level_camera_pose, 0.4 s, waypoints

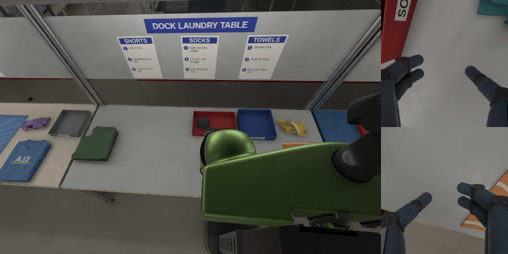R 447 1116 375, 21 97 15, 79 -26 56, 37, tips 0 -28 145, 12 27 146, -12 27 146. L 78 1155 580, -15 92 36, 35 39 -85, 61, tips 0 40 146, 12 -39 147, -12 -38 146. Base. Camera 1248, -4 83 55, 100 5 0
R612779344521597515579474556037t500500500i500500500m500500500 L519789395485592536535539415061t500500500i500500500m500500500 B500500500

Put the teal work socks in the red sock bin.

R612779344521597515579474556038 L553796377497599511517512402062
